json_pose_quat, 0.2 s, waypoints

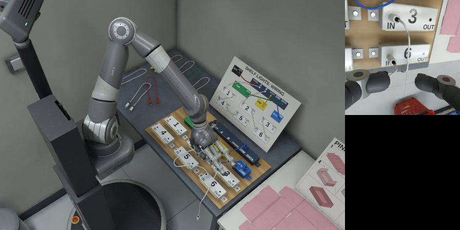R 380 -315 966, -4 -42 -91, 5 -91 41, 30, tips 0 -28 158, 30 125 157, 0 26 160, -30 124 157. Base. Camera -218 -824 2187, 40 51 -76, 78 -62 0
{"arm": {"position": [0.380, -0.315, 0.966], "rotation": [0.213, 0.977, 0.020, -0.026], "gripper": 0.030, "thumb": [0.000, -0.028, 0.158], "index": [0.030, 0.125, 0.157], "middle": [0.000, 0.026, 0.160], "ring": [-0.030, 0.124, 0.157]}, "base": [0.000, 0.000, 0.000]}

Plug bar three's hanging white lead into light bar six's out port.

{"arm": {"position": [0.370, -0.319, 0.966], "rotation": [0.187, 0.981, -0.052, 0.002], "index": [0.030, 0.126, 0.156]}}
